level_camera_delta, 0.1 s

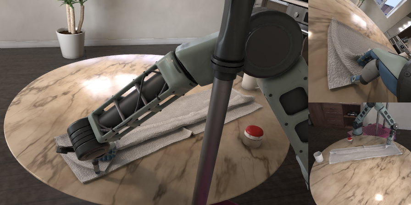R -132 576 615, 1 100 4, 7 -4 100, 41, tips 13 13 104, 18 66 106, 3 66 105, -10 66 102, -23 68 92. Camera 1337, 3 50 87, 100 -5 0

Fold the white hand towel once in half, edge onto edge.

R500506500500500500493t500506500i500496500m500497500r500495500l500495500
